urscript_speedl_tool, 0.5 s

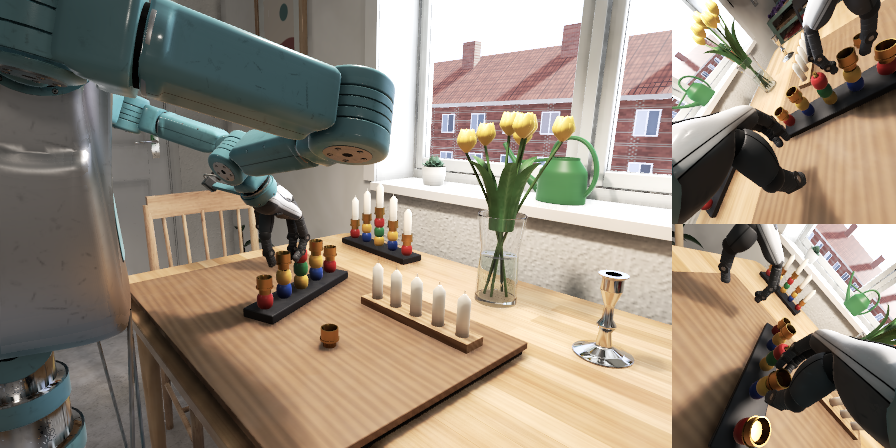R -103 249 802, 0 100 0, 69 0 73, 36, tips 15 21 125, 24 72 126, 6 72 126. L -139 249 991, 0 100 0, -98 0 21, 52, tips 15 -13 124, 24 -80 126, 6 -80 125. Base. Camera 374, 0 23 97, 100 0 0

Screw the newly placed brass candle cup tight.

speedl(in_tool([0.000, -0.003, 0.001, 0.02, -0.01, -1.78]), a=5) # right
rq_move(162) # right
set_thumb([0.000, 0.002, 0.000]) # right
set_index([0.000, -0.002, -0.002]) # right
set_middle([0.000, -0.002, 0.000]) # right
speedl(in_tool([0.000, 0.000, 0.000, 0.00, 0.00, 0.00]), a=5) # left
rq_move(117) # left
set_thumb([0.000, 0.000, 0.000]) # left
set_index([0.000, 0.000, 0.000]) # left
set_middle([0.000, 0.000, 0.000]) # left
set_base([0.000, 0.000, 0.000])
